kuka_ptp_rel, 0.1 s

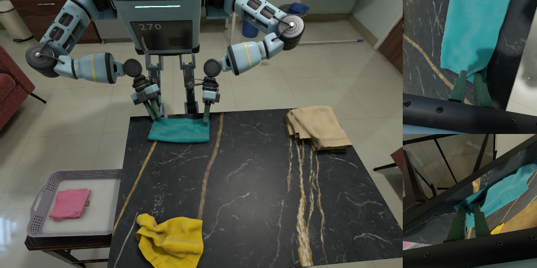R joints 95 35 -101 128 -161 69 -65, 440 -44 781, 57 34 -75, 2 90 43, 15. L joints 108 49 -114 130 -159 64 7, 471 168 779, 61 -16 -78, -78 6 -62, 15. Torso joints 379. Base. Camera 1043 102 1471, -58 5 -81, 7 100 1

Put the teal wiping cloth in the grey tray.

R: GRIP(19.3)
L: PTP_REL {A1 0.18, A2 0.09, A3 -0.07, A4 0.01, A5 0.41, A6 -0.25, A7 -0.39}
L: GRIP(18.8)
